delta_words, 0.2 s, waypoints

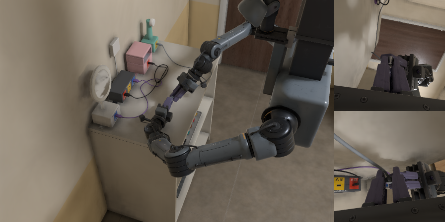R 22 1275 1300, -65 68 -34, 47 0 -88, 16. L -2 1274 1274, 35 1 94, 0 -100 1, 8. Base. Camera 1345, -1 73 69, 100 1 0

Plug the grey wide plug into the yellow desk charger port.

R away 1 tipaway 0 close 15 L near 1 open 14
